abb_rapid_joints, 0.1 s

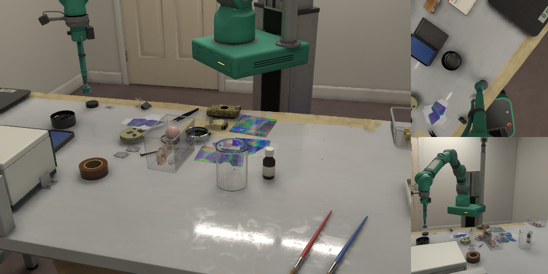R joints -6 26 24 80 -15 58 -10, 644 60 55, 1 0 -100, 0 -100 0, 40. Torso joints 497. Camera 962 1408 539, -43 -79 -44, -87 49 -3
MoveAbsJ [-5.8,25.8,24.1,79.7,-15.4,58.2,-9.9], vmax, fine, tool0;
g_MoveTo 40.0;
Set_torso [497.4];

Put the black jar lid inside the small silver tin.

MoveAbsJ [-5.1,25.0,25.4,81.5,-15.0,56.1,-9.8], vmax, fine, tool0;
